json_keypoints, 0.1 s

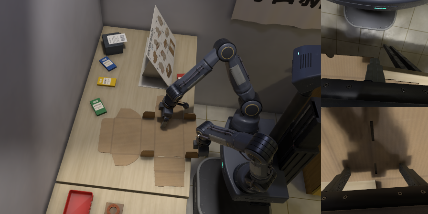R 506 -173 17, 21 1 -98, -4 100 0, 110. L 309 58 54, -6 0 -100, -3 100 0, 0. Base. Camera 558 813 1485, -2 -58 -81, -100 -5 6
{"right": {"points": [481.4, -173.6, 133.9, 509.0, -237.5, 16.5, 503.9, -107.8, 16.5]}, "left": {"points": [316.1, 57.5, 174.2, 309.0, 67.7, 54.5, 309.6, 47.7, 54.4]}, "base": [0.0, 0.0, 0.000]}

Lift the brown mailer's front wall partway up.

{"right": {"points": [481.5, -173.2, 123.7, 508.3, -237.6, 6.4, 503.3, -107.7, 5.9]}, "left": {"points": [329.7, 57.3, 185.9, 322.6, 67.4, 66.2, 323.3, 47.5, 66.1]}, "base": [0.0, -0.1, 0.000]}
